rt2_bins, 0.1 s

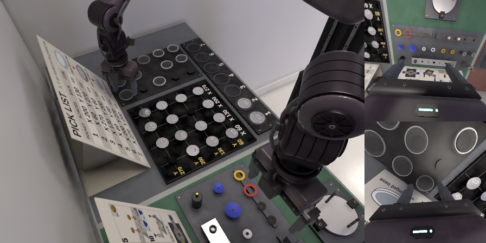R 520 -322 40, 0 0 -100, -71 71 0, 64. L 417 286 236, 0 0 -100, 0 100 0, 110. Base. Camera 658 396 742, -28 -55 -79, -88 47 -2

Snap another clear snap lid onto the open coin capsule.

0 129 128 124 128 128 128 158 128 128 128 128 128 128 0 128 128 128
